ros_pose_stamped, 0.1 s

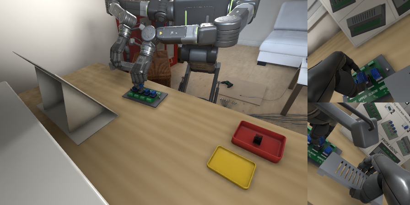R 429 -317 112, 0 0 -100, 99 -14 0, 46, tips 15 17 124, 21 77 125, 4 78 125, -13 78 122, -27 74 110. L 524 -174 64, 0 -1 -100, -99 13 0, 11, tips 15 -28 124, 15 -63 125, 7 -45 62, -10 -42 56, -22 -42 51. Camera 1060 177 430, -70 -38 -60, -41 91 -8
right_pose: {position: {x: 0.4285, y: -0.3171, z: 0.1121}, orientation: {x: -0.754, y: -0.656, z: 0.001, w: 0.001}}
right_gripper: {position: 0.0458}
right_thumb: {thumb_x: 0.0149, thumb_y: 0.0167, thumb_z: 0.1244}
right_index: {index_x: 0.0209, index_y: 0.0773, index_z: 0.1254}
right_middle: {middle_x: 0.0039, middle_y: 0.0777, middle_z: 0.1253}
right_ring: {ring_x: -0.0131, ring_y: 0.0777, ring_z: 0.1222}
right_little: {little_x: -0.0271, little_y: 0.0738, little_z: 0.1095}
left_pose: {position: {x: 0.5237, y: -0.1741, z: 0.0636}, orientation: {x: 0.658, y: -0.753, z: 0.002, w: 0.003}}
left_gripper: {position: 0.0111}
left_thumb: {thumb_x: 0.0150, thumb_y: -0.0279, thumb_z: 0.1239}
left_index: {index_x: 0.0152, index_y: -0.0630, index_z: 0.1249}
left_middle: {middle_x: 0.0069, middle_y: -0.0451, middle_z: 0.0622}
left_ring: {ring_x: -0.0105, ring_y: -0.0422, ring_z: 0.0561}
left_little: {little_x: -0.0219, little_y: -0.0415, little_z: 0.0512}

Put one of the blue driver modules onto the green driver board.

right_pose: {position: {x: 0.4284, y: -0.3172, z: 0.1123}, orientation: {x: -0.754, y: -0.656, z: 0.001, w: 0.001}}
right_gripper: {position: 0.0307}
right_thumb: {thumb_x: 0.0163, thumb_y: 0.0542, thumb_z: 0.1123}
right_index: {index_x: 0.0202, index_y: 0.0565, index_z: 0.1212}
right_middle: {middle_x: 0.0046, middle_y: 0.0661, middle_z: 0.1224}
right_ring: {ring_x: -0.0127, ring_y: 0.0708, ring_z: 0.1212}
right_little: {little_x: -0.0270, little_y: 0.0738, little_z: 0.1095}
left_pose: {position: {x: 0.5234, y: -0.1732, z: 0.0549}, orientation: {x: 0.658, y: -0.753, z: 0.003, w: 0.003}}
left_gripper: {position: 0.0000}
left_thumb: {thumb_x: 0.0177, thumb_y: -0.0472, thumb_z: 0.1175}
left_index: {index_x: 0.0190, index_y: -0.0437, index_z: 0.1179}
left_middle: {middle_x: 0.0069, middle_y: -0.0451, middle_z: 0.0621}
left_ring: {ring_x: -0.0102, ring_y: -0.0421, ring_z: 0.0562}
left_little: {little_x: -0.0214, little_y: -0.0415, little_z: 0.0512}
